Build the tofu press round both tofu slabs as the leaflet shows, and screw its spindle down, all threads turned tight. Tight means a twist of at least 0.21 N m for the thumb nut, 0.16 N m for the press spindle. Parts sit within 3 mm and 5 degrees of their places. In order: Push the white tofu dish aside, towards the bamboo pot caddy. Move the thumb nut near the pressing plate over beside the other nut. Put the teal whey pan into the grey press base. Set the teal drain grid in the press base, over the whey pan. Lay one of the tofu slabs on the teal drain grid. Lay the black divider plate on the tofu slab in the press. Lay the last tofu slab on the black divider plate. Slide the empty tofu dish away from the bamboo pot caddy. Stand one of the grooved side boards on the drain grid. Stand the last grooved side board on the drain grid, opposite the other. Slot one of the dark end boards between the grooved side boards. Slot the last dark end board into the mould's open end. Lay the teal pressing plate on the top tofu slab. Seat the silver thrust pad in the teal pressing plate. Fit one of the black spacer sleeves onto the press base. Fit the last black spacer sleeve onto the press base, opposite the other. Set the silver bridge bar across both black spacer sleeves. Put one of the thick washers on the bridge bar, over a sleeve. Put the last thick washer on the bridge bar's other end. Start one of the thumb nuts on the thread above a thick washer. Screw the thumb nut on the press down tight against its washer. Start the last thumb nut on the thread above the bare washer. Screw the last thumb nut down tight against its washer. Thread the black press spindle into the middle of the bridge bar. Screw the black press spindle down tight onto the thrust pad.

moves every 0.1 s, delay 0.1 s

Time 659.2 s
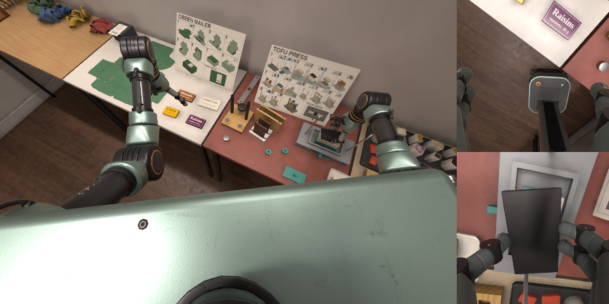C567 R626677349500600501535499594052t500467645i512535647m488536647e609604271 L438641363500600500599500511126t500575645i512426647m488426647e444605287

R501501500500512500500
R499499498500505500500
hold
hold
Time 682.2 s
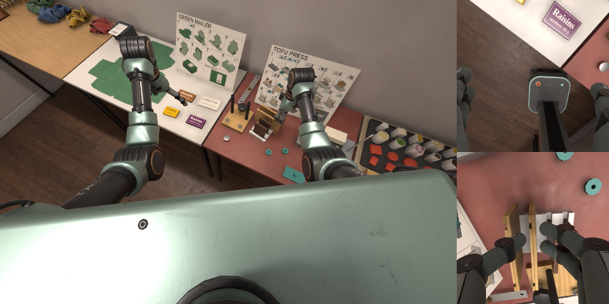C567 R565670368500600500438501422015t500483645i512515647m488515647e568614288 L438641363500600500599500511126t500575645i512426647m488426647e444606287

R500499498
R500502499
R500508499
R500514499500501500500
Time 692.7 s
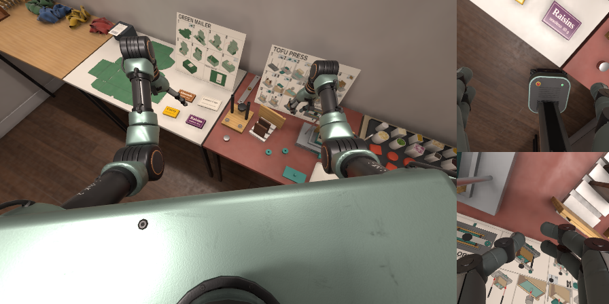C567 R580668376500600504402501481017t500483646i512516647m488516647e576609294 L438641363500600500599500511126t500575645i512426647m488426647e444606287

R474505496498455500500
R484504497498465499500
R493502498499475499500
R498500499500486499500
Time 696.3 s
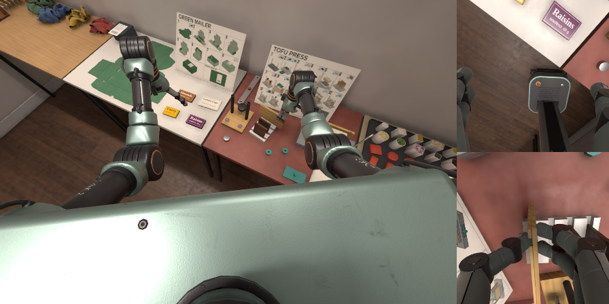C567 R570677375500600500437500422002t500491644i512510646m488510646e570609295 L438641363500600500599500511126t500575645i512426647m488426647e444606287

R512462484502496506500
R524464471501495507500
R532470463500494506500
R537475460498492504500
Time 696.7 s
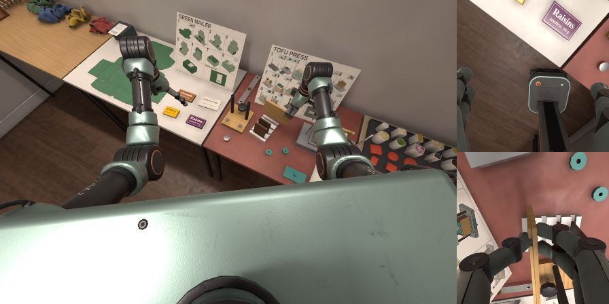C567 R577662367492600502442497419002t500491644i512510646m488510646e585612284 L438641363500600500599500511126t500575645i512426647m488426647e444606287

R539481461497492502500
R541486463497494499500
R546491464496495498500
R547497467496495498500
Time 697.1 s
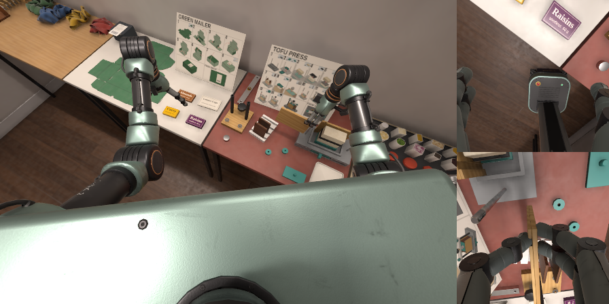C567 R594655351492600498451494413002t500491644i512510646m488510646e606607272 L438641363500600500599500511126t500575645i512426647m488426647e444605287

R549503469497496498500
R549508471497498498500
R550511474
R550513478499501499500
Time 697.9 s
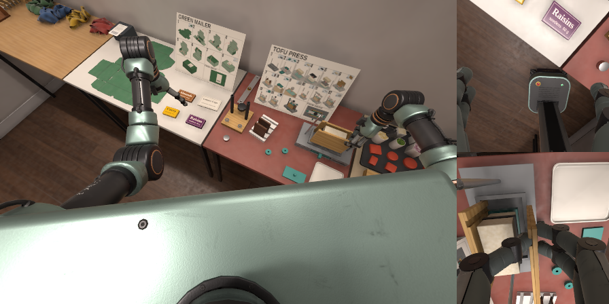C567 R634665332496600494454493412002t500491644i512510646m488510646e626589258 L438641363500600500599500511126t500575645i512426647m488426647e443605287

R501504498
hold
R498499499501500500500
hold
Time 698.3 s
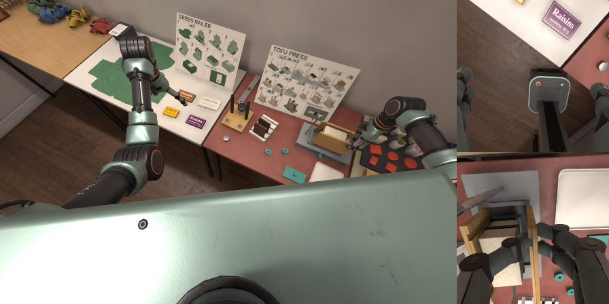C567 R635667332496600496455495411002t500491644i512510646m488510646e627589257 L438641363500600500599500511126t500575645i512426647m488426647e443605287

hold
hold
R500499499500500501500
R501500501501500503500
R502502502501500504500
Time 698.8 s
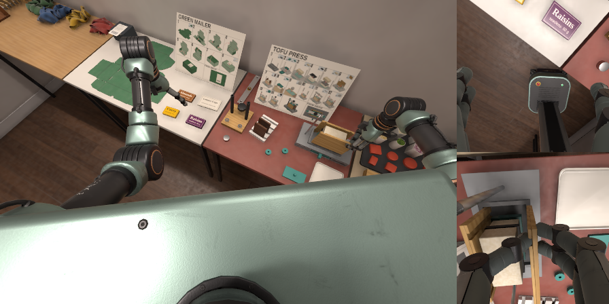C567 R635667332495600497455495411002t500491644i512510646m488510646e626589258 L438641363500600500599500511126t500575645i512426647m488426647e443605287

R502503502501500504500
R501503502501500504500t500529482m500474486
R501502501
R500502501
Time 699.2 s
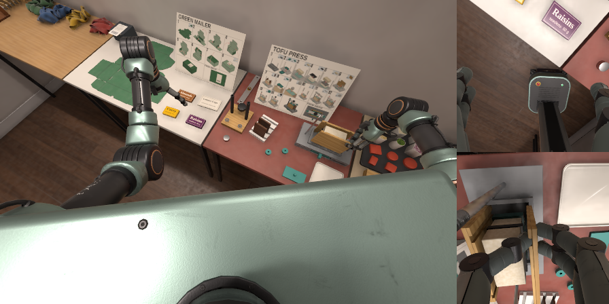C567 R636669334489599498455493411002t500491644i512510646m488510646e625591259 L438641363500600500599500511126t500575645i512426647m488426647e443605287

R500501502
R500500502
R501501501
R501503499
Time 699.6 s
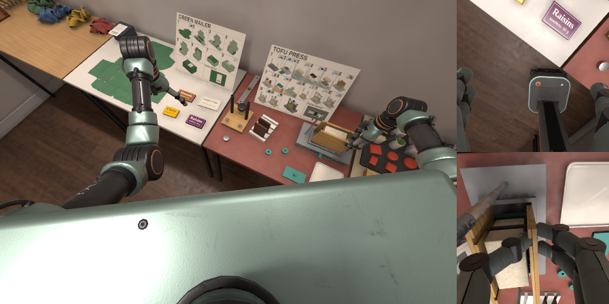C567 R636670335489599498455493411002t500491644i512510646m488510646e623593261 L438641363500600500599500511126t500575645i512426647m488426647e443605287

R502502497
R502500496500500499500
R500500497499500498500
R497502499499500497500
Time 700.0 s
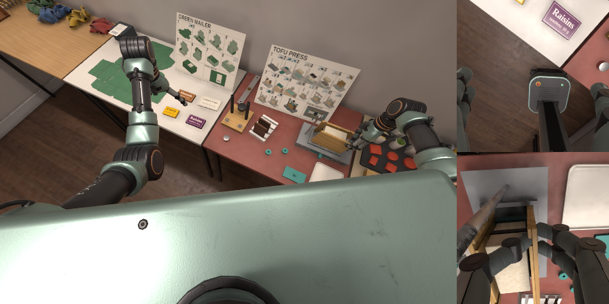C567 R638672334490599498455493411002t500491644i512510646m488510646e623593261 L438641363500600500599500511126t500575645i512426647m488426647e443605287

R496503500499500497500
R496503500499500497500
R497502500499500498500
hold
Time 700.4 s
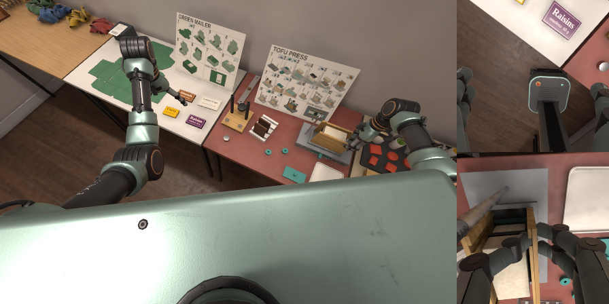C567 R636674335494600496455494411002t500491644i512510646m488510646e621596262 L438641363500600500599500511126t500575645i512426647m488426647e444605287

hold
hold
Rt500521489i500482491m500481491
Rt500506497i500494498m500494498
Rt500499500i500501500m500501500
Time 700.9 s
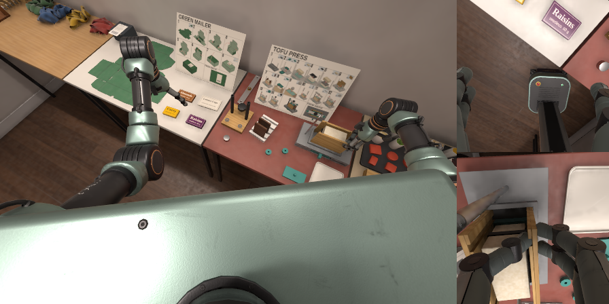C567 R636674335494600496455493411003t500490645i512510646m488510646e621596263 L438641363500600500599500511126t500575645i512426647m488426647e444605287

Rt500498500i500502500m500502500
Rt500497500i500503500m500503500
Rt500497500i500503500m500503500
Ri500503500m500503500
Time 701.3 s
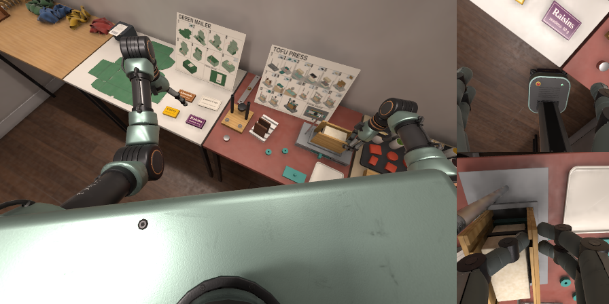C567 R636674335494600495455493411010t500487645i512513646m488513647e620596262 L438641363500600500599500511126t500575645i512426647m488426647e444605287

Rt500498500i500502500
R499498498t500498500
Rt500498500i500501500
hold
Rt500498500
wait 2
R499496499
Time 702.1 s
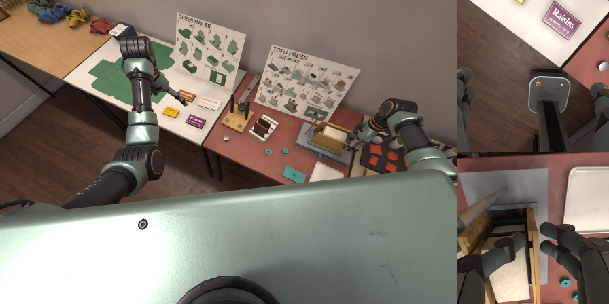C567 R636674335494600495455493411016t500483645i512516646m488515647e620596262 L438641363500600500599500511126t500575645i512426647m488426647e443605287

R498489499
R498482499499502499500
R495478500496509496500
R488478503492519494500
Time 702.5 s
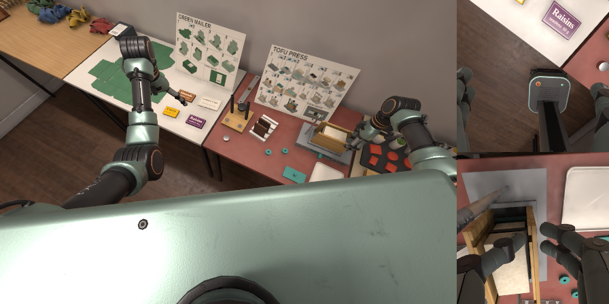C567 R636669335495600494452493412016t500483645i512516646m488516647e622594262 L438641363500600500599500511126t500575645i512426647m488426647e443605287

R470484511491530494500
R452490518493538495500
R443494521497543497500
R441497520501546499500
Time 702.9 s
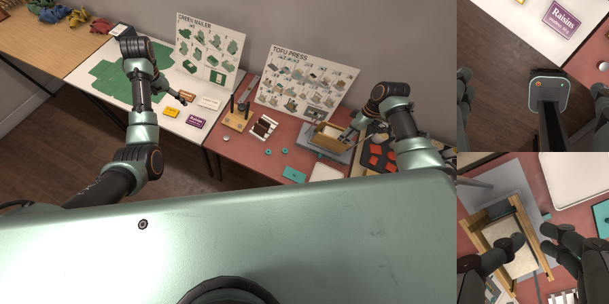C567 R621663341497599485417490445016t500483645i512516646m488516647e611602271 L438641363500600500599500511126t500575645i512426647m488426647e443605287

R443500517502548501500
R445501517503549503500
R445501518501551503500
R446502519497551503500
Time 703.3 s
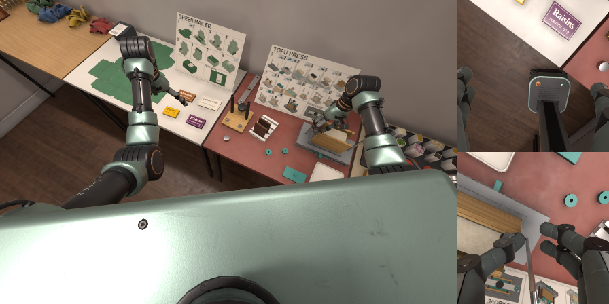C567 R597664350488599493402488513016t500483645i512516646m488516647e601609274 L438641363500600500599500511126t500575645i512426647m488426647e444606287

R445502522494551502500
R445503523493551500500
R444503523493552498500
R447503520493550496500
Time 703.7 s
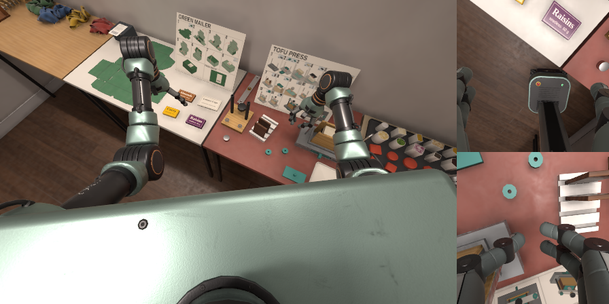C567 R573666360482598497439492579016t500483645i512516646m488516647e582614283 L438641363500600500599500511126t500575645i512426647m488426647e444605287

R451504518495550494500
R456505517497551493500
R464506514498550493500
R473506511499548492500
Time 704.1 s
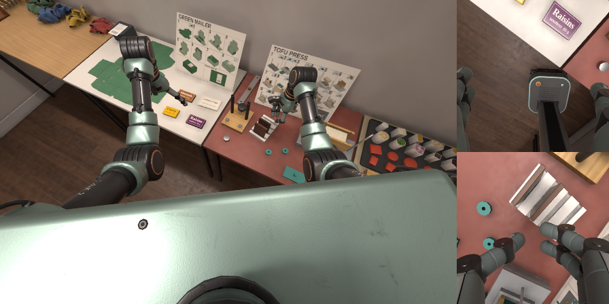C567 R553668368490599500510501600016t500483645i512516646m488516647e563614289 L438641363500600500599500511126t500575645i512426647m488426647e444606287

R485505505499538493500
R494503501499527495500
R499502499499517497500
R501500499499509499500
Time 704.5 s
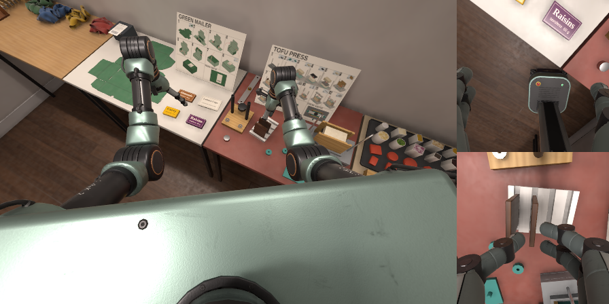C567 R548670371500600501558499582016t500483645i512516646m488516647e556613290 L438641363500600500599500511126t500575645i512426647m488426647e444606287

R501499499
hold
hold
hold
hold
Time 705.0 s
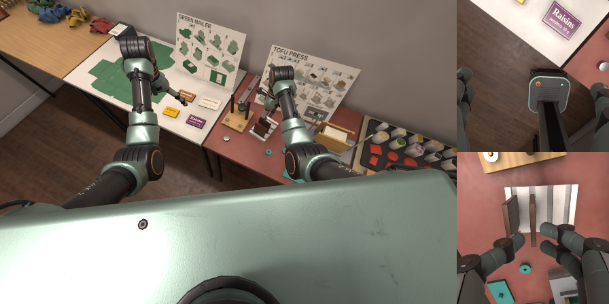C567 R548671371500600500561500579016t500483645i512516646m488516647e556613291 L438641363500600500599500511126t500575645i512426647m488426647e444606287

R501499498
hold
hold
R500500499
R500505499500501500500
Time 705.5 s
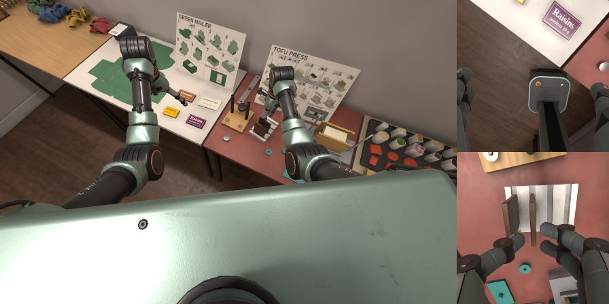C567 R548671371500600500561500579016t500483645i512516646m488516647e556613291 L438641363500600500599500511126t500575645i512426647m488426647e444606287

R500511499
R500516499
R500519499
R500515499
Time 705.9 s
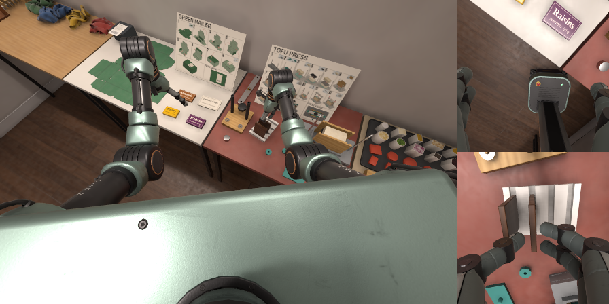C567 R548677371500600500562500578016t500483645i512516646m488516647e556612291 L438641363500600500599500511126t500575645i512426647m488426647e444606287

R500509498
R500504498
hold
hold
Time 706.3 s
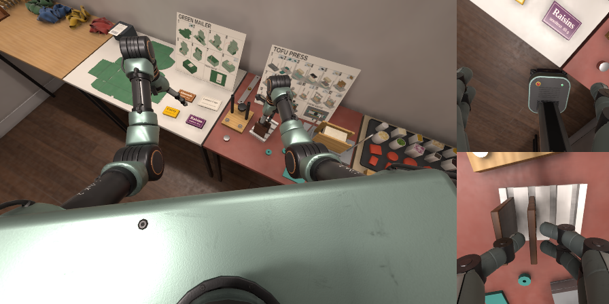C567 R548681371500600500562500578016t500483645i512516646m488516647e556612291 L438641363500600500599500511126t500575645i512426647m488426647e444606287

hold
Rt500504500i500496500m500495500
R499498499
Ri500496500m500495500
Rt500504500i500495500m500495500
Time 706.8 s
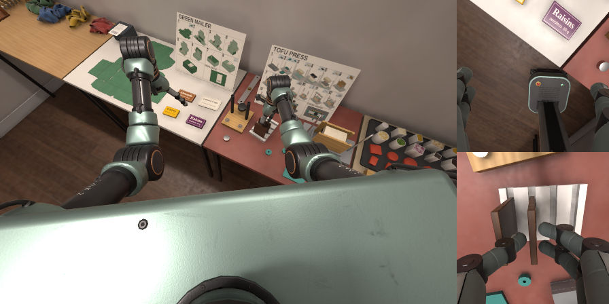C567 R548681371500600500562500578010t500486645i512513646m488512647e556612291 L438641363500600500599500511126t500575645i512426647m488426647e444606287

Rt500504500m500495500
Ri500495500m500495500
Rt500505498i500496498m500495498
Rt500517491i500487494m500486493
Rt500528483i500479488m500477487
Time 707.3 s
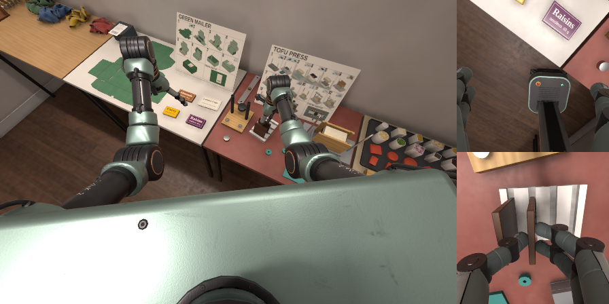C567 R548680371500600500562500578005t500488646i512509647m488509647e556612292 L438641363500600500599500511126t500575645i512426647m488426647e444606287

Rt500531479i500476486m500475485
Rt500531481i500476487m500475486
Rt500530481
Rm500475486
